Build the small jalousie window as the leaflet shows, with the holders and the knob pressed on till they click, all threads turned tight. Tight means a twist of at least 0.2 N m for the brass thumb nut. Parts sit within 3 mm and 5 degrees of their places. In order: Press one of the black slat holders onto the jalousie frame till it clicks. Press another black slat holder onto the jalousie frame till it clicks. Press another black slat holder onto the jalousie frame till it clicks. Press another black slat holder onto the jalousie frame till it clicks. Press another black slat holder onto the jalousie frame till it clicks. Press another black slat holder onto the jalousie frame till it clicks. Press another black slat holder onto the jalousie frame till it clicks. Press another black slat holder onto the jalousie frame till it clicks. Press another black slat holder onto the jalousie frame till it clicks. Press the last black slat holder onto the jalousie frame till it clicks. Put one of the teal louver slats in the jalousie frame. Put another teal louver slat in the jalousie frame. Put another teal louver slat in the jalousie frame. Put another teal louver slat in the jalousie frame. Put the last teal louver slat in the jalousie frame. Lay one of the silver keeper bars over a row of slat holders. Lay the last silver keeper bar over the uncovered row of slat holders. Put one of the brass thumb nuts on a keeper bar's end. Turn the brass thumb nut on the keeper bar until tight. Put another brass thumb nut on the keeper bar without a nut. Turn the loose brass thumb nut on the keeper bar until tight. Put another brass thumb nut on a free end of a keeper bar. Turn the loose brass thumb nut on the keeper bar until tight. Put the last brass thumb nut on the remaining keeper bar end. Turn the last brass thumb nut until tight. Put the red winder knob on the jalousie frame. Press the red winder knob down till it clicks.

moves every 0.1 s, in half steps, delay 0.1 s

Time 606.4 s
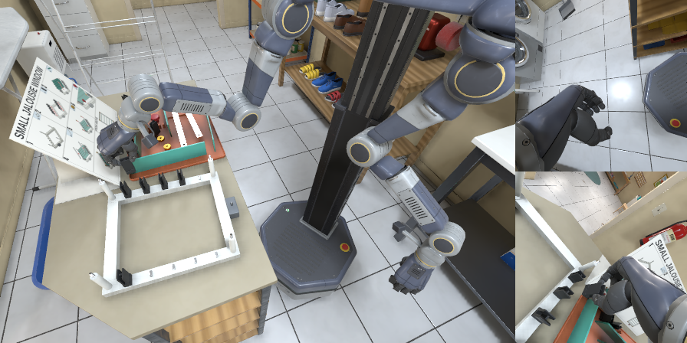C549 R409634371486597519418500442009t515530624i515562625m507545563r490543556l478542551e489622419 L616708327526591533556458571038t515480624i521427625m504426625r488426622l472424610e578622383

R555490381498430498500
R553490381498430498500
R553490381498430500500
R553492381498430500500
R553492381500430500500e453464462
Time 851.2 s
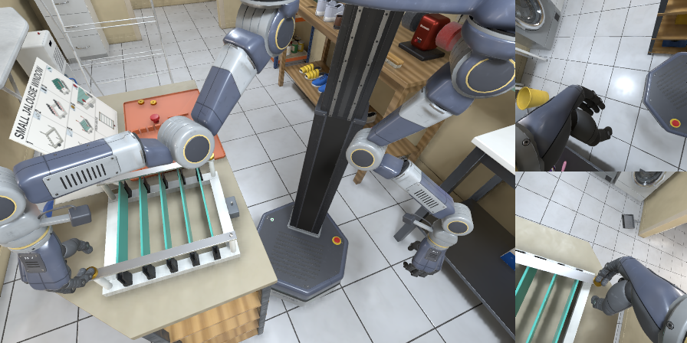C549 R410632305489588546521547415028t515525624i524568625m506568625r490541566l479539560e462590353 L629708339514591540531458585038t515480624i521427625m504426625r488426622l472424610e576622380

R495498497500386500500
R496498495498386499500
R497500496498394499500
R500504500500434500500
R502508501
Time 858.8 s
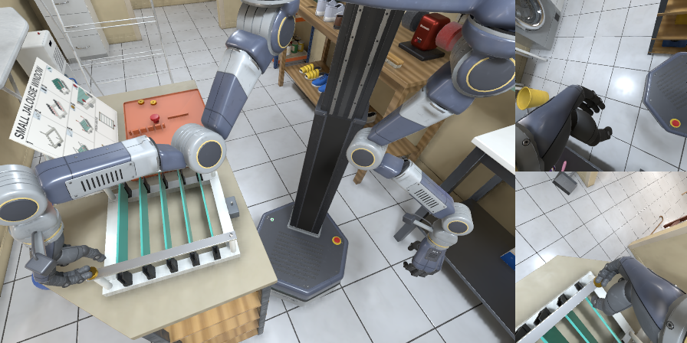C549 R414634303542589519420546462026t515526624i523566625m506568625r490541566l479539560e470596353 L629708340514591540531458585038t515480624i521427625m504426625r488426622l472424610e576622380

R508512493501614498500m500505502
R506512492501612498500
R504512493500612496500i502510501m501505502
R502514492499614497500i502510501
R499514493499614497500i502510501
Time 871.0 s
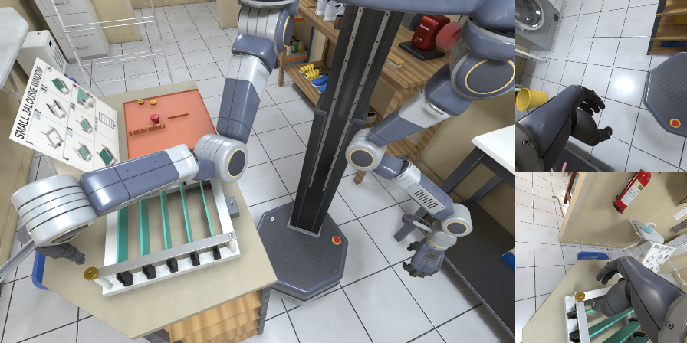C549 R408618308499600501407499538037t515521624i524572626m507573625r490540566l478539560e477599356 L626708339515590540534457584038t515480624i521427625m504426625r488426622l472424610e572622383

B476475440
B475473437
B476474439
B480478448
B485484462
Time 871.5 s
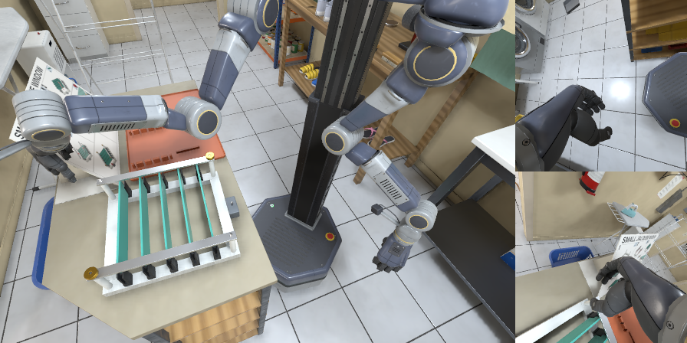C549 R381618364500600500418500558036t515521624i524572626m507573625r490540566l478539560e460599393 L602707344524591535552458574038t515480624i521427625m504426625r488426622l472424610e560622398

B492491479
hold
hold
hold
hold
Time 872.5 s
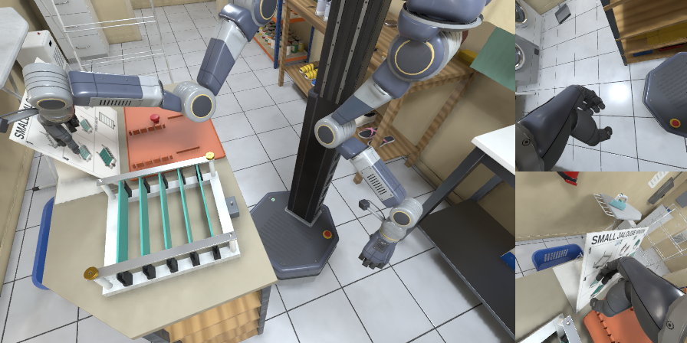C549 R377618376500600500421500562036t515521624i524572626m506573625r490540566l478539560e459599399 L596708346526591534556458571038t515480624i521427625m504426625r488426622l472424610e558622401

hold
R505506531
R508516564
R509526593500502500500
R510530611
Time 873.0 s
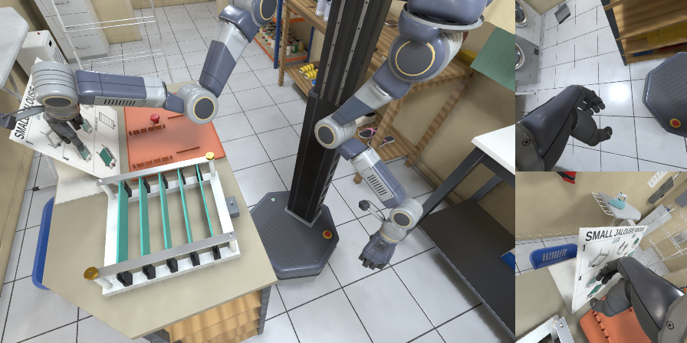C549 R378620385500600500421500562036t515521624i524572626m506573625r490540566l478539560e461606405 L597708345526591534556458571038t515480624i521427625m504426625r488426622l472424610e558622401

R513532620500502500500
R513532620
R513532620500502500500
R513532620
R513532620500502500500
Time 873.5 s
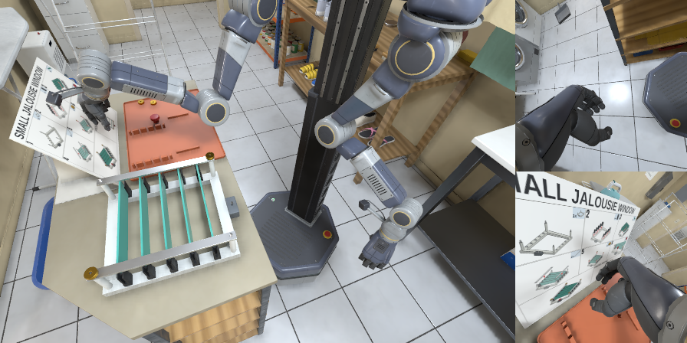C549 R381629417500600500423500563036t515521624i524572626m506573625r490540566l478539560e468618420 L596708345526591534556458571038t515480624i521427625m504426625r488426622l472424610e558622401

R513532620
R513532620500502500500
R513532618
R511532617502502500500
R511532619
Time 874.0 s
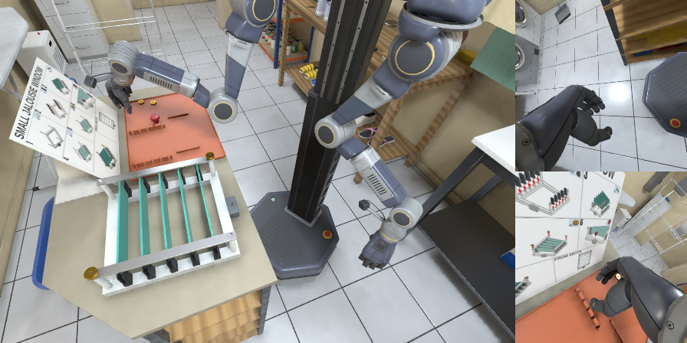C549 R384639450500600500423500564036t515521624i524572626m506573625r490540566l478539560e474624431 L596708345526591534556458571038t515480624i521427625m504426625r488426622l472424610e558622401

R513532620500502500500
R515532618
R513530616500502502500
R511530607
R509532581502502500500
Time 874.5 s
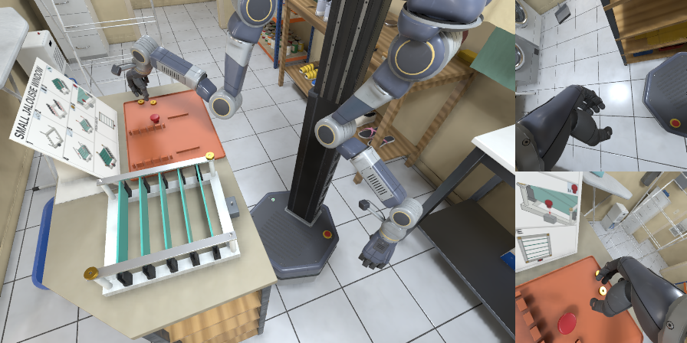C549 R387647479500600499424501565036t515521624i524572626m506573625r490540566l478539560e474625436 L596708345526591534556458571038t515480624i521427625m504426625r488426622l472424610e558622401

R506532548502502500500
R505520521
hold
hold
hold
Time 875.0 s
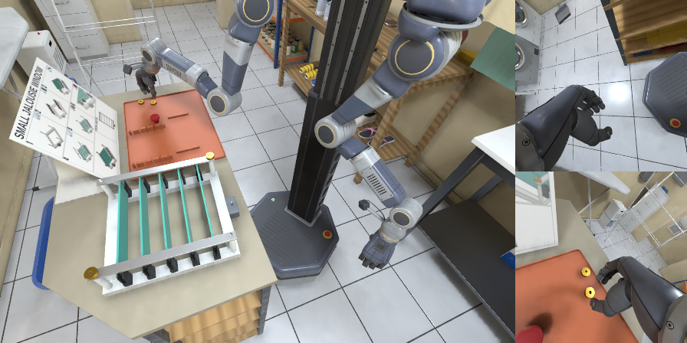C549 R388653492500600500425500566036t515521624i524572626m506573625r490540566l478539560e473624439 L596708345526591534556458571038t515480624i521427625m504426625r488426622l472424610e558622401

hold
R502522502
R501546504
R502552502
R502542500
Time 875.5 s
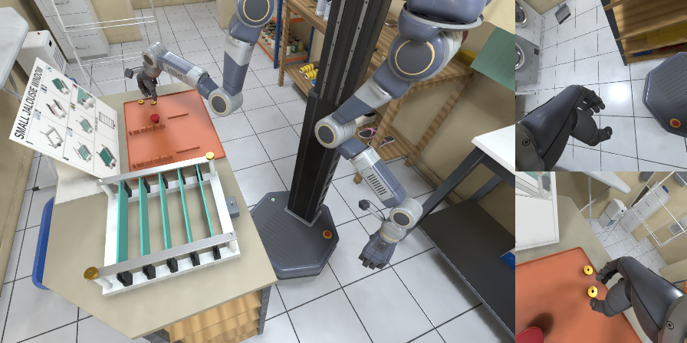C549 R388660492500600500425500566036t515521624i524572626m506573625r490540566l478539560e475625439 L596708345526591534556458571038t515480624i521427625m504426625r488426622l472424610e558622401

R502522500500500502500
R502506500
hold
hold
Rt500505500i500495500m500495500
hold
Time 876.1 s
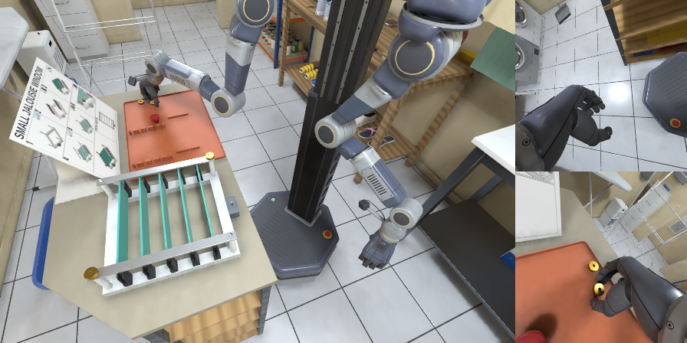C549 R388664492500600500425500566036t515521624i524572626m506573625r490540566l478539560e476625439 L596708345526591534556458571038t515480624i521427625m504426625r488426622l472424610e558622401

Rt500505500i500494500m500494500
Rt500505500i500494500m500494500
Rt500504500
Rt500505500
Rt501515496i499493498m499493497r500501499l501500499
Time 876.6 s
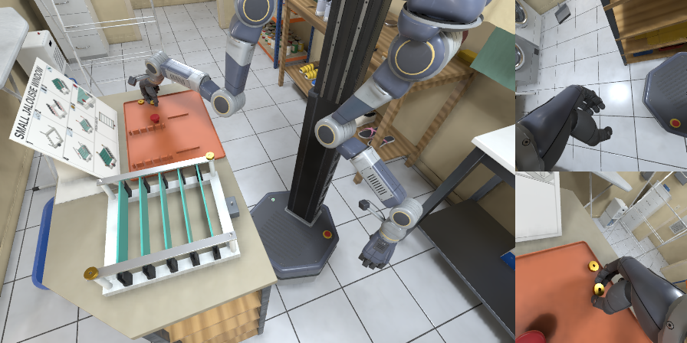C549 R388664492500600500425500566023t515527625i524564626m506565626r490540566l478539560e476625439 L596708345526591534556458571038t515480624i521427625m504426625r488426622l472424610e558622401

Rt502528489i498486495m499487494r500500497l501500497
Rt503528488m499486493
Rt502524491i498486495m500487495r500500497
Rt501519494i497487496m500489496r500500497l500500498
Rt501518495i497488496r500500497l500500498
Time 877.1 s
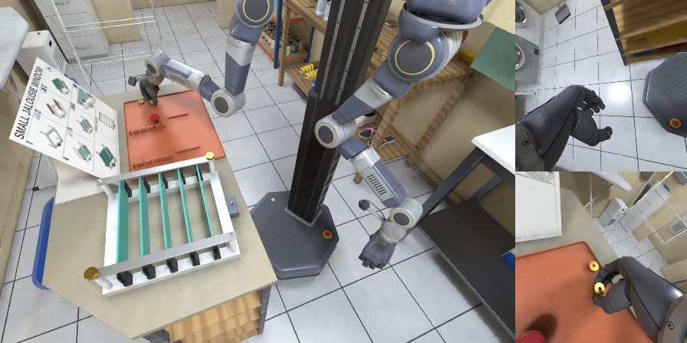C549 R388664492500600500425500566017t516531624i525563625m506563625r490540563l479539557e476625439 L596708345526591534556458571038t515480624i521427625m504426625r488426622l472424610e558622401

Rt501516495i498490497m500491497r500500497l501500498
Rt500513497i499492498m500493498r500500497l501501498
Rt500511497i499494498m500496498l500501498
Rt500509498r500501497l500500498
Rt500507498i499496499m500497499l500500498
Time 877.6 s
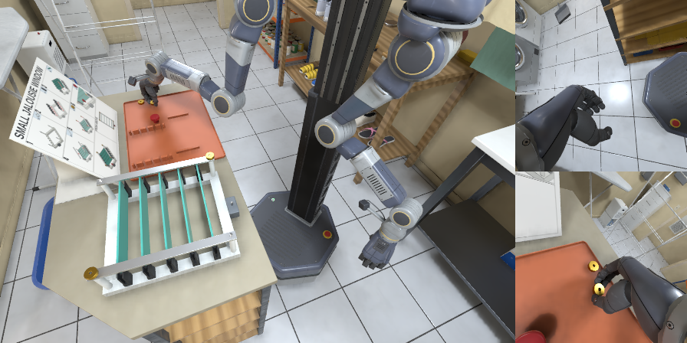C549 R388664492500600500425500566019t515529624i524563626m506563625r491540559l479540553e476625439 L596708345526591534556458571038t515480624i521427625m504426625r488426622l472424610e558622401

R502494500r499501499l500501499
R502470500t500509498i499495499m500496499r499502500
R502448500r499502499l500501499
R504440501t500507499m500497499
R504446501r500501500l501500500
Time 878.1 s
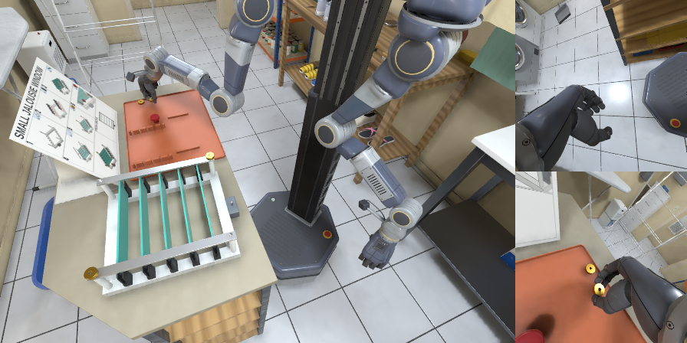C549 R388657492500600500425500566020t515528624i524563626m506563626r490542557l478541552e474625439 L596708345526591534556458571038t515480624i521427625m504426625r488426622l472424610e558622401

R502468500t500506499i499496499r500500501l500500501
Rm500498499r500500502
R502498502t501505499i499497499r500499502l500499502
Rr500499502
Ri500497499r500499502l501499502
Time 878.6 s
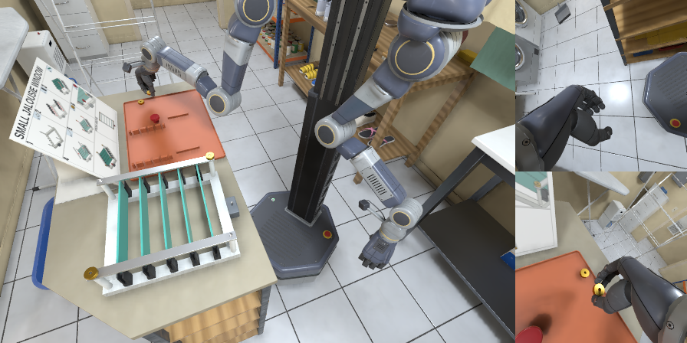C549 R388652492500600500425500566020t515528625i524563626m506563625r490542559l478541553e473624439 L596708345526591534556458571038t515480624i521427625m504426625r488426622l472424610e558622401

Rt500505499
R504480499
R505446497
R512432474500494500500
R529440436500486500500
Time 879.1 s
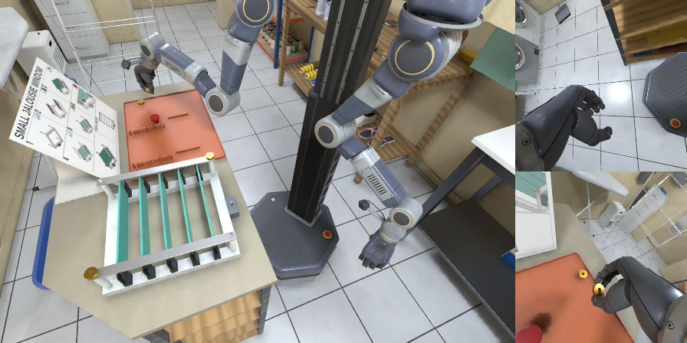C549 R388645491499600500425499566020t515528625i524563626m506563625r490541560l479540555e471624438 L596708345526591534556458571038t515480624i521427625m504426625r488426622l472424610e558622401

R544458402500480500500
R552474383500476500500
R555486375498474500500
R555490373498474498500
R555490373498474498500
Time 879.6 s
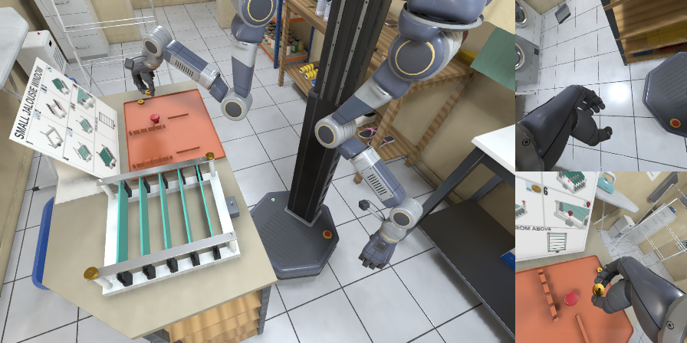C549 R399636466499600500414499551020t515528625i524563626m506563625r490541560l479540555e486627438 L596708345526591534556458571038t515480624i521427625m504426625r488426622l472424610e558622401

R553490375498472500500
R555492375498472500500
R557492374500474498500
R559490376500474498500
R560490378498472500500t501506498
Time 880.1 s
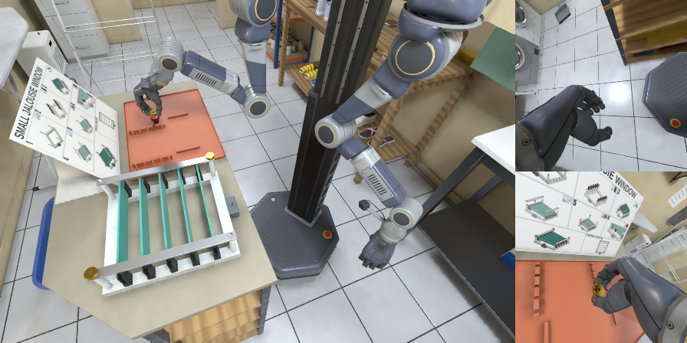C549 R415634428499600501403499526020t515528625i524563626m506563625r490541560l479540555e499629445 L597708345526591534556458571038t515480624i521427625m504426625r488426622l472424610e558622401

R562490378498472500500
R566488381498472498500i499496499
R568488383498472498500t501510498i499494499m500496499r500501499l500500499
R570490384500472500500t501514497i498492498m500494498r500501498l500501498
R573488386500472500500t501518495i498490497m500492497
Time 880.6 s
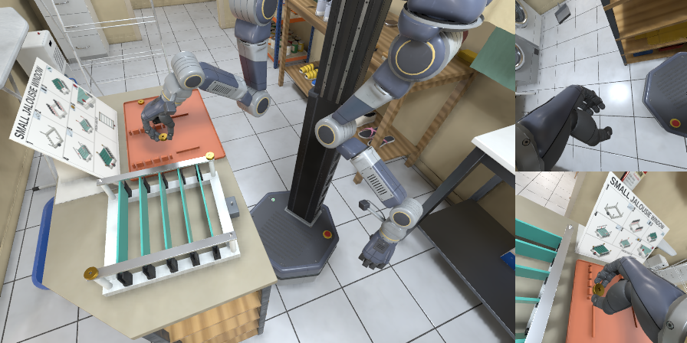C549 R432631395500600500400500500020t515528624i524563626m506563625r490542560l479540554e495628442 L597708345526591534556458571038t515480624i521427625m504426625r488426622l472424610e558622401

R577488389498472500500t501515496i498491497m500493498r500501497l500501498
R579488391498470500500t501512497i499493497m500495498l500501498
R580488394500470498500t501509498i499494498m500497499
R582488394500470498500t501507498i499495498
R584488396498470500500i499495499m501498499l501500501
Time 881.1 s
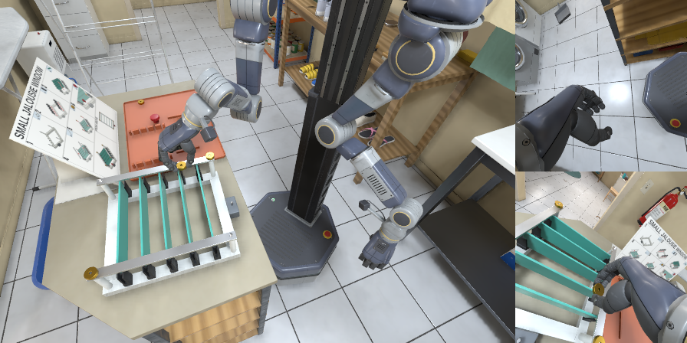C549 R453628364500600501404500472019t515529624i524563625m506563626r490543557l478542551e490626428 L597708345526591534556458571038t515480624i521427625m504426625r488426622l472424610e558622401

R586488397498472500500t500507498r500500501l501499501
R586488397498472500500t500509498m500497499
R584488398498470500500t501510497i499494498m500496498
R583488400498470498500r499500499l500500499
R568502418500476498500l500501499
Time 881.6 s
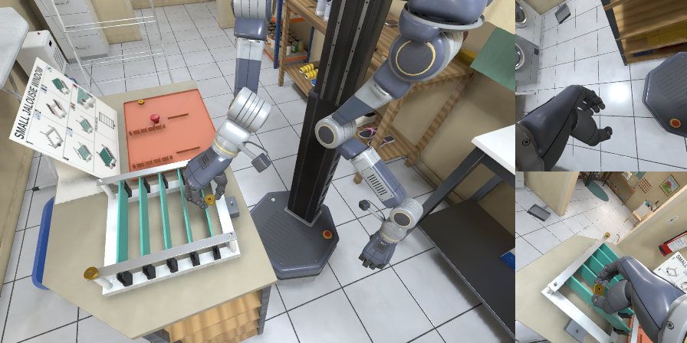C549 R477625335499600500415500447020t515529624i524563626m506563625r490543558l479541552e491619409 L597708345526591534556458571038t515480624i521427625m504426625r488426622l472424610e558622401

R543526448498484500500t501513497i498493498m500495498
R520532477t502518495i498490497m499492497
R505516497498498500500t502520494i498489496m499491497r500501499
R499504504t502516496i499490497m500493498
R499500504t501512497i499492498m500495499
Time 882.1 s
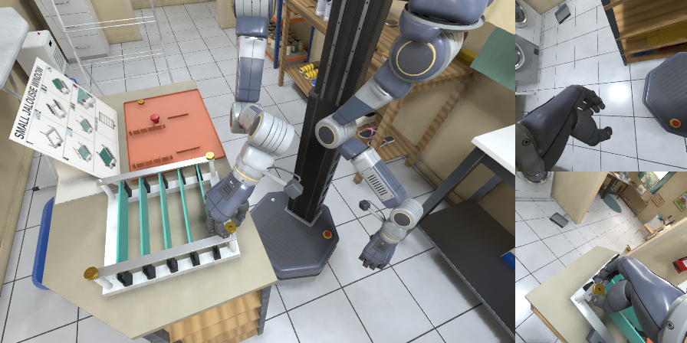C549 R485630324499600500421500439018t515529624i524563625m506563625r490543556l478542551e492618407 L597708345526591534556458571038t515480624i521427625m504426625r488426622l472424610e558622401

hold
Rt501510497i498493498m500496498
Rt501508498i498494498m500497498
Rt500507499i499495499m500497499
Rt501507499r500499501l500499501
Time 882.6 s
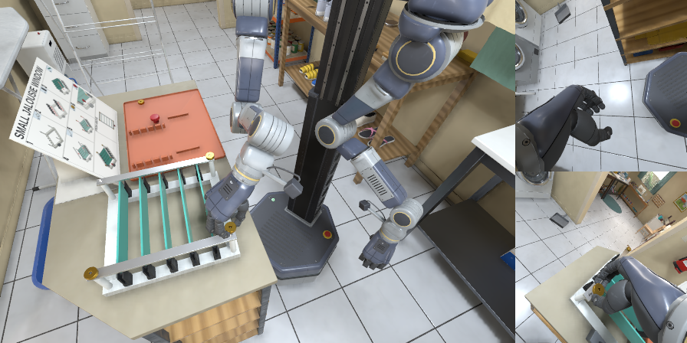C549 R485630324499600500421500439019t515528624i524563626m506563625r490543556l478542551e492618407 L597708345526591534556458571038t515480624i521427625m504426625r488426622l472424610e558622401

Rt501509498i499495498
Rt501508498i499495498
R497498504t500506499i499496499m500498499r500500501
Rt500505499r500500502l501500501
R499500504l501500502
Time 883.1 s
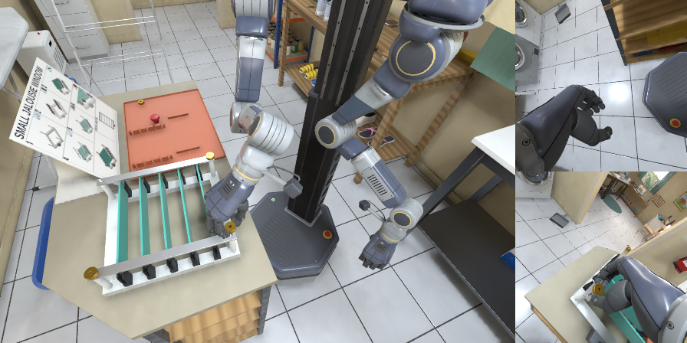C549 R485630325499600500421500439020t515528625i524563626m506563626r490542557l478541552e492618407 L597708345526591534556458571038t515480624i521427625m504426625r488426622l472424610e558622401

Ri499496499
Rr500499501
R502500502t501505499i499497499m500499499r500499501l500499501
R502514502t500504499i500497499r500499502l500499501
R503528505500500498500l501499502
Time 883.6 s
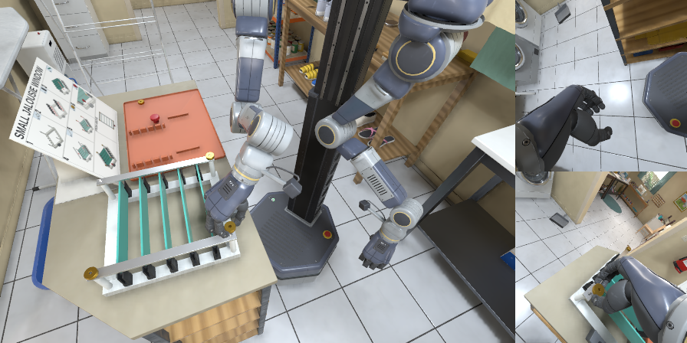C549 R485631325499600500421500439021t515528625i524563626m506563625r490541560l478540554e492619408 L597708345526591534556458571038t515480624i521427625m504426625r488426622l472424610e558622401

R503528505t500506499m500498500l501500501
R502522502t501507498i499496498
R500518502t501509498i499495499m500497499r500501498l500501499
R500512502t501508498l500501498
R499508504t501509498m500496499r500501497
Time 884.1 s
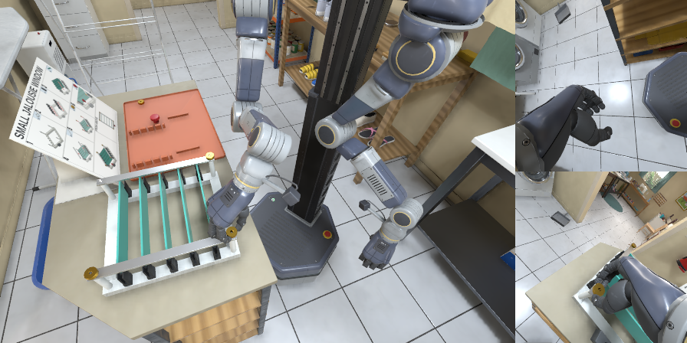C549 R485637325500600500421500439020t515528624i524563626m506563626r490542560l479540555e492620410 L597708345526591534556458571038t515480624i521427625m504426625r488426622l472424610e558622401

Rt501511497i499493498m500495498r500501497l500501498
Rt501510498i499494498l500501498
Rt501508498m500496498r500501498
Rt501506499i499496499m500497499r500500499
Rt500502500i500499500m500499500r500500501l500500501
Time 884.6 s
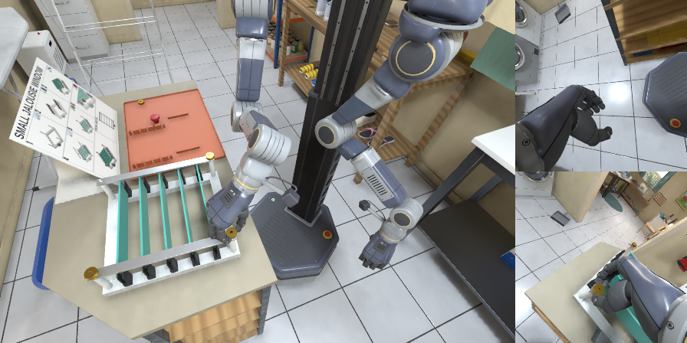C549 R485638325500600500421500439020t515528624i524563626m506563625r490543557l478542552e492620411 L597708345526591534556458571038t515480624i521427625m504426625r488426622l472424610e558622401

Rt500499500i500501500m500501500
Rt500498500i500502500m500502500
Rt500497500i500503500m500504500
Rt500497500i500504500
Rt500499500i500503500
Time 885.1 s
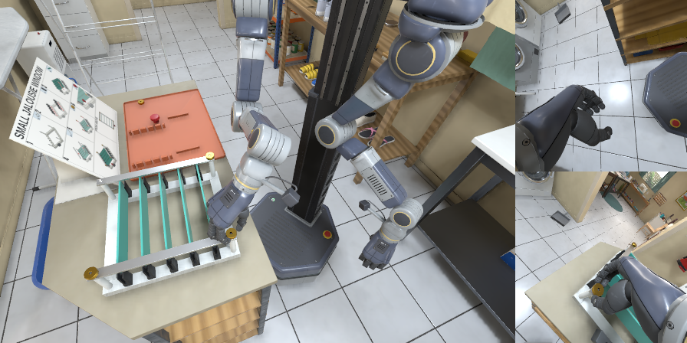C549 R485638325500600500421500439026t515525625i524566626m506567626r490543558l478542553e492620411 L597708345526591534556458571038t515480624i521427625m504426625r488426622l472424610e558622401

Ri500503500m500502500r500499503l501498502
Rr500498503l500499503
Ri499500500r500499502l501498505
Rr500500502
R500494502r500500502l501499503
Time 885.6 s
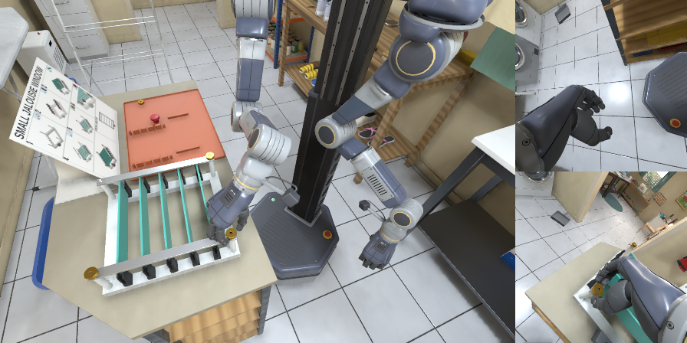C549 R485638325500600500421500439029t515525625i524569626m506569626r490541561l479540557e492620411 L597708345526591534556458571038t515480624i521427625m504426625r488426622l472424610e558622401

R500488502
R502480502r500500502l500500501
R501478504500492498500m500499500r500500502l500500501
R501484504510456491500
R501490506521418485500r500500502
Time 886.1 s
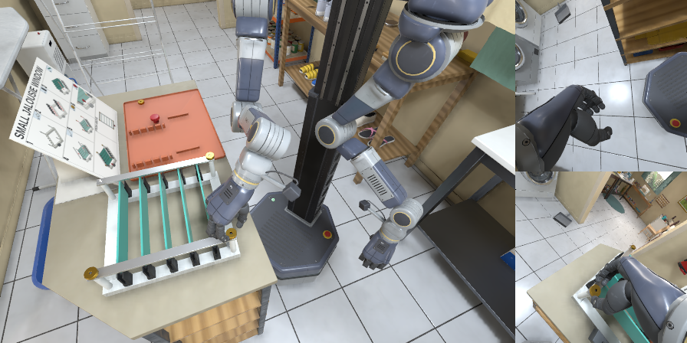C549 R486634325503600504430505429028t515525625i523568626m506568626r490541564l478539559e491620410 L597708345526591534556458571038t515480624i521427625m504426625r488426622l472424610e558622401

R499492508527398484500r500499501
R499494508531394487500r500499501
R497494508532394493500
R495494505530396501500
R495496505529396507500
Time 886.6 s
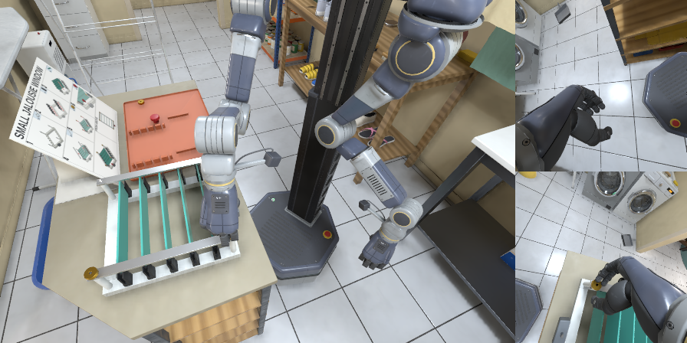C549 R485632328496595531510531406028t515525625i523568626m506568626r490540566l479539560e483615404 L597708345526591534556458571038t515480624i521427625m504426625r488426622l472424610e558622401

R495496503526394512500
R494498501516394511500
R494498499505396505500
R494500497500396500500
R497500495498396498500
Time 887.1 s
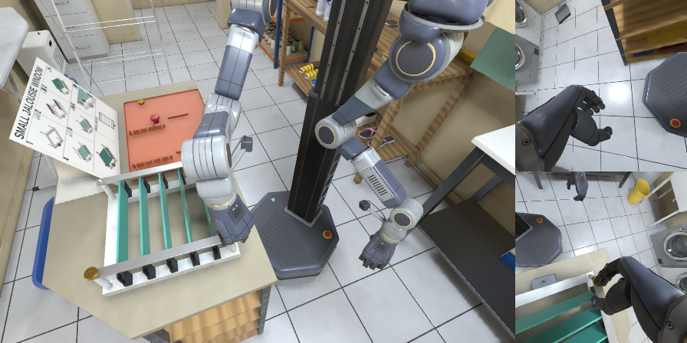C549 R482632326456588517582547468028t515525625i523568626m506568626r490540566l479539560e476603392 L597708345526591534556458571038t515480624i521427625m504426625r488426622l472424610e558622401

R499500496500396498500
R501498496500394500500
R503500496500394500500
R503500494498396500500
R505500497500396500500
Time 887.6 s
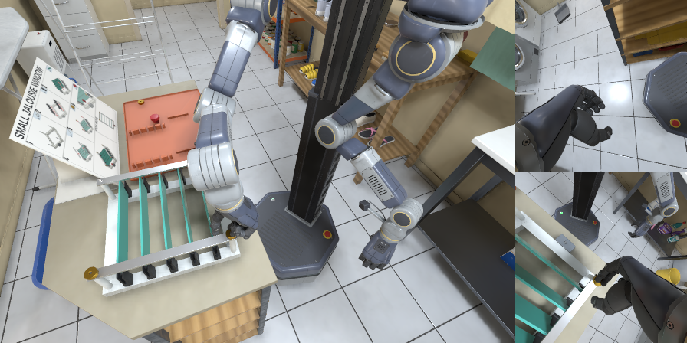C549 R482632323459588477576547545028t515525625i523568626m506568626r490540566l479539560e473599390 L597708345526591534556458571038t515480624i521427625m504426625r488426622l472424610e558622401

R505500497500402500500
R502506498500438498500
R502510502500480498500
R500512502500508500500
R500514502500526502500i500501500
